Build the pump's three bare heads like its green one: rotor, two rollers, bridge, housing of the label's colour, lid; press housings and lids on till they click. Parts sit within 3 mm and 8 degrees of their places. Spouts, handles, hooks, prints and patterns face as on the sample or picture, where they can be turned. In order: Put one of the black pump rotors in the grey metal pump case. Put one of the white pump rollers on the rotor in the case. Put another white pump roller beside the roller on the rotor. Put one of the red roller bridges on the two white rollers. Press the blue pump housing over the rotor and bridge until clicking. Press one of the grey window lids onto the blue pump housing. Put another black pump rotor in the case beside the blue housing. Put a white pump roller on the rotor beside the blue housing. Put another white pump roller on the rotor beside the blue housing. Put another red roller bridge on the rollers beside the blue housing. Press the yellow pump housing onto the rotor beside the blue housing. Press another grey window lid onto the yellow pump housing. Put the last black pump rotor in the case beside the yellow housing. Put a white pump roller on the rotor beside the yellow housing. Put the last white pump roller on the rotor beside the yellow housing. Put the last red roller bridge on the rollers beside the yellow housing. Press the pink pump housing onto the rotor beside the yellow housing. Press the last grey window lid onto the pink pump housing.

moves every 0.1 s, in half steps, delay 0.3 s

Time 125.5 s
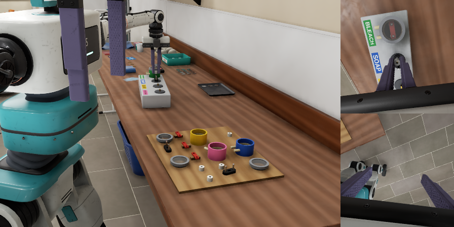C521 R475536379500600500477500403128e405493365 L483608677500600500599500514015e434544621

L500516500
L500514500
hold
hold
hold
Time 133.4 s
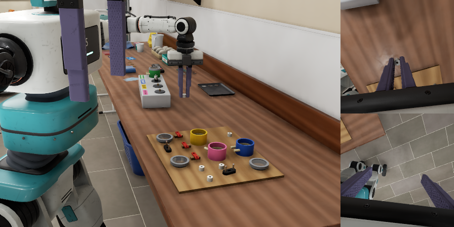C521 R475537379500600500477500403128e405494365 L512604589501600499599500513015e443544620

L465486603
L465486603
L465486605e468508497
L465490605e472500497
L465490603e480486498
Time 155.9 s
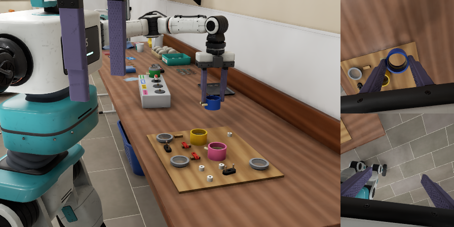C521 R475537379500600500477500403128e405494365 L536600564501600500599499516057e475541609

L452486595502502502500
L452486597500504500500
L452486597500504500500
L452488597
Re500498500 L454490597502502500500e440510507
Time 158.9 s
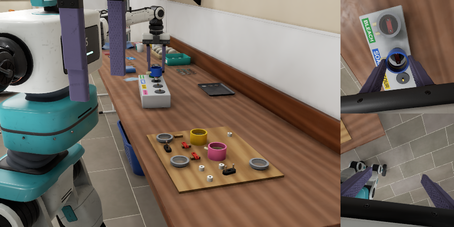C521 R475536379500600500477500403128e405493365 L484605674500600499600500505057e431543621

L500520500
L500524500
L500530500
L500530500
L500526500
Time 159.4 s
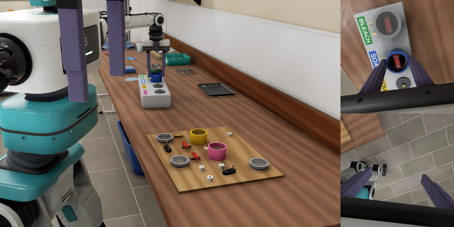C521 R475537378500600501477501403128e405493365 L484610674500600500600500505057e431543621

L500512500
L500498500e500506500
L500496500
hold
hold
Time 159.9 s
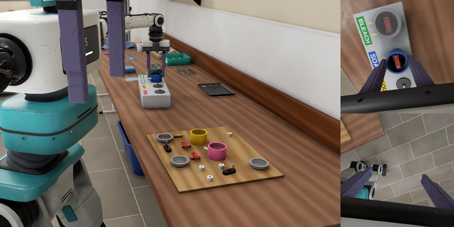C521 R475537379500600500477500403128e405494365 L484610674500600500600500505057e430544620

hold
L500500500500500500500
hold
hold
hold
L500500500500500500510
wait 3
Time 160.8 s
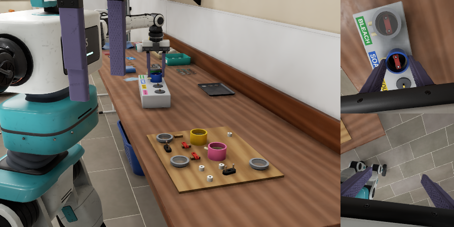C521 R475536379500600500477500403128e405493365 L484610674500600500600500504057e431544620

hold
hold
L500486500
L500468496500500500504
L502454480
L503450458
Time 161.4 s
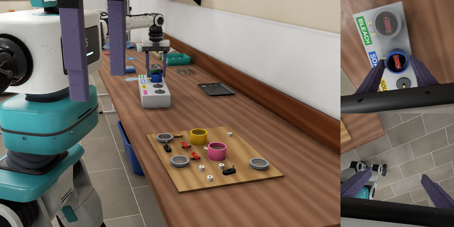C521 R475536379500600500477500403128e405493365 L484609674501600500600499505067e431544620

L506464430
L508484406
L509496396e454510491
L509500394e468516493
L511502392
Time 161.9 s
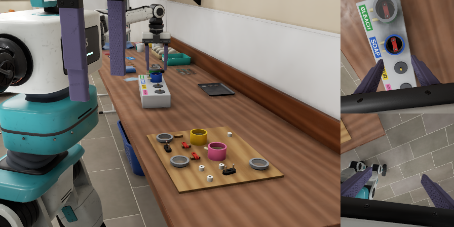C521 R475536379500600500477500403128e405493365 L485599656501600501600499504071e421543619

L511502392498502500500e478494495
L511504394e488480498
L509504394e496488498
L511504392496502500500e506498502
L511506392e512498504
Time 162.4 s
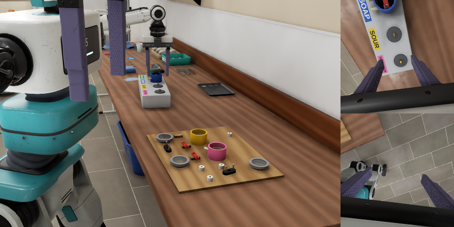C521 R475537379500600500477500403128e405494365 L488599629501600501600499504071e414543618

L511510392e522500503
L511510394e528500507
L511512396498502500500e538498509
L509514394e554500507
L509514394e562498508
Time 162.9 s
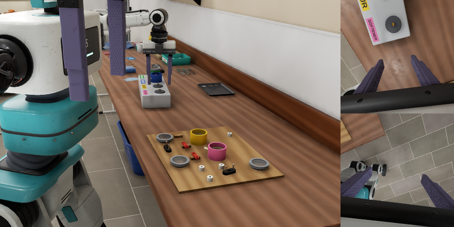C521 R475536379500600500477500403128e405493365 L490601600501600501600499503071e418543619

L511516396e574496506
L511518396498502500500e586498504
L511518396
L511516396
L509516396
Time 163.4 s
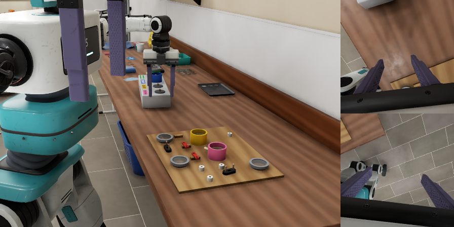C521 R475537379500600500477500403128e405494365 L493605568500600501600500501071e437542621

L509518396498502500500
L510520400
L510524408e607504447
L508530424
L505530454
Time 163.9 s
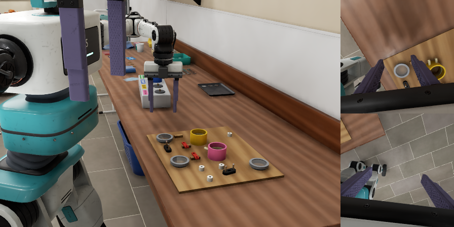C521 R475536379500600500477500403128e405494365 L495610542500600501600500500071e470543612

L502526484
L500516498
hold
hold
hold
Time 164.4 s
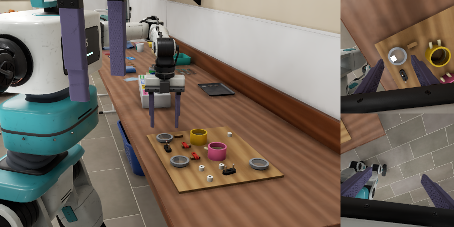C521 R475536379500600500477500403128e405494365 L496617531500600500600500500071e482545604

L500510500
L502524500
L502538500
L500544500
L500536500
L500524500
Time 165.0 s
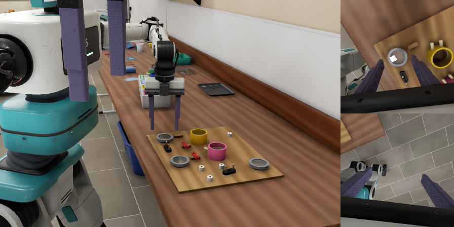C521 R475537379500600500477500403128e405494365 L497622531500600500600500500071e482547604

hold
hold
L500500500
L500500500500500500460
L500500500500500500460
